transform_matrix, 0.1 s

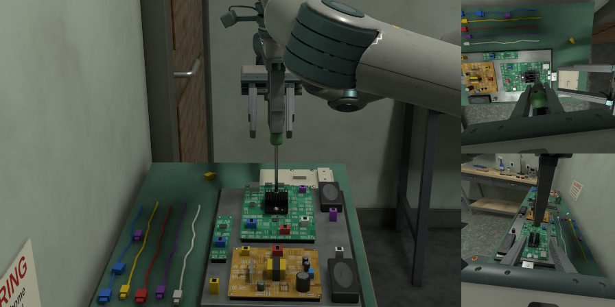R 554 -35 145, -3 88 -47, 100 4 0, 60. L 543 35 188, 0 0 -100, 14 -99 0, 33. Base. Camera 497 1234 629, 10 -92 -39, -99 -10 -2
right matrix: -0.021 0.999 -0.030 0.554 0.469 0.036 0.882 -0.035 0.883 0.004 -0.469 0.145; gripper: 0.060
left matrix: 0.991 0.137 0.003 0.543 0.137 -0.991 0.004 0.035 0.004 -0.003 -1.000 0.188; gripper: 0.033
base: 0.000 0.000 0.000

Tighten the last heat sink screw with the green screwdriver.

right matrix: -0.021 0.999 -0.030 0.554 0.470 0.036 0.882 -0.035 0.883 0.004 -0.470 0.145
left matrix: 0.854 -0.520 -0.005 0.543 -0.520 -0.854 0.010 0.035 -0.010 -0.006 -1.000 0.185; gripper: 0.023
